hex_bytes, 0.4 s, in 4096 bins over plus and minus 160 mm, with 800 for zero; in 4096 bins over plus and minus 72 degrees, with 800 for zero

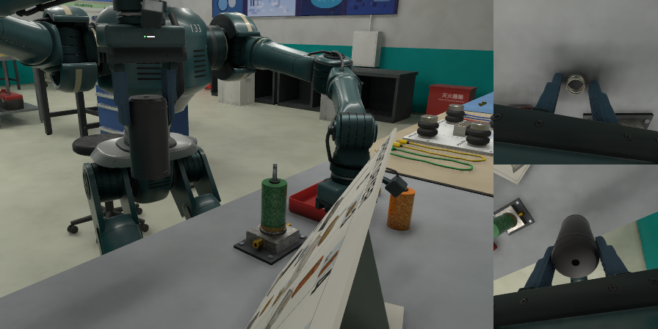R -142 114 578, 0 100 -1, -81 -1 -59, 56. L 180 366 664, -1 100 0, -82 -1 -58, 39. Base. Camera 381, 0 31 95, 100 -1 0

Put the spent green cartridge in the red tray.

8008008008008008009417FC804755800800800A43800800800
